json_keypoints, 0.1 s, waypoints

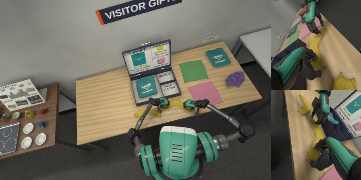R 450 -256 830, 0 -1 -100, 69 73 -1, 42, tips 15 18 124, 21 75 125, 4 75 125, -12 76 122, -28 78 109. L 525 -48 831, 0 -1 -100, -16 99 -1, 42, tips 15 -18 124, 21 -76 125, 4 -75 125, -13 -76 121, -28 -78 109. Base. Camera -13 124 2270, 48 4 -87, -20 -97 -16
{"right": {"points": [450.5, -255.1, 949.6, 428.8, -278.4, 829.8, 471.2, -233.4, 829.4], "thumb": [15.2, 18.3, 124.0], "index": [20.8, 74.8, 125.1], "middle": [4.1, 75.3, 125.5], "ring": [-12.3, 75.9, 121.9], "little": [-27.9, 77.5, 109.0]}, "left": {"points": [524.8, -46.9, 950.7, 520.3, -17.5, 830.4, 530.2, -79.0, 831.1], "thumb": [14.7, -18.4, 124.3], "index": [21.1, -75.9, 125.1], "middle": [3.9, -75.3, 125.2], "ring": [-12.7, -75.9, 121.4], "little": [-27.9, -78.3, 109.5]}, "base": [0.0, 0.0, 0.000]}

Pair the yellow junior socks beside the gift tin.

{"right": {"points": [449.6, -255.5, 943.6, 428.7, -278.3, 823.6, 471.4, -233.4, 823.6], "thumb": [15.3, 18.0, 124.0], "index": [20.7, 74.9, 125.0], "middle": [4.2, 75.4, 125.4], "ring": [-12.2, 76.0, 121.9], "little": [-27.8, 77.7, 109.0]}, "left": {"points": [524.8, -46.8, 944.7, 520.4, -18.2, 824.3, 530.1, -78.2, 825.0], "thumb": [14.5, -18.3, 124.3], "index": [21.1, -76.1, 125.1], "middle": [3.9, -75.6, 125.2], "ring": [-12.7, -75.8, 121.4], "little": [-27.8, -77.8, 109.5]}, "base": [-0.6, -0.3, 0.000]}
